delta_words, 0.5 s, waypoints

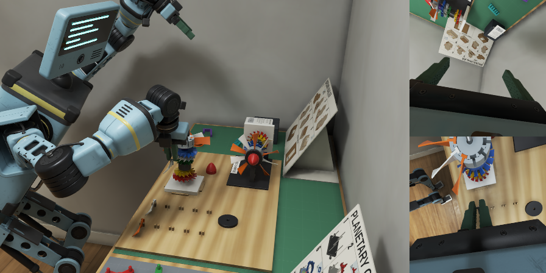R -89 537 1106, 7 94 34, 98 0 -21, 8. L -51 236 1483, 70 71 8, -11 0 99, 110. Base. Camera 1503, 1 39 92, 100 -2 0

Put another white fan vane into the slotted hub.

R right 26 up 63 away 69 cw 1 close 8 L right 0 B500500500
